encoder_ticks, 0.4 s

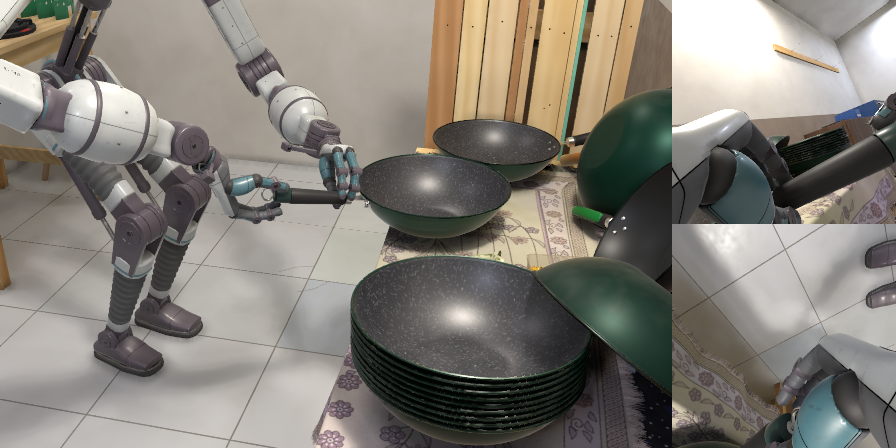R joints 80 70 -95 124 -137 20 37, 552 -164 670, 70 69 -19, -35 10 -93, 44, tips 22 26 153, 30 90 155, 5 91 154. L joints 40 30 -43 100 -46 5 88, 656 -55 652, 42 -67 -61, -58 32 -75, 23, tips 22 -37 153, 29 -80 155, 6 -81 154. Torso joints 373. Base. Camera 1251 -1411 1347, -36 81 -46, 91 42 2
2963,2843,968,3459,484,2273,2469,44,22,26,153,30,90,155,5,91,154,2507,2384,1563,3188,1524,2110,3050,23,22,-37,153,29,-80,155,6,-81,154,373,0,0,2048

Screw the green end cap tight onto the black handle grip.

2963,2843,968,3459,484,2273,2469,34,21,31,153,30,85,155,6,86,154,2506,2384,1564,3187,1524,2109,3050,8,25,-57,147,29,-66,150,6,-76,152,373,0,0,2048
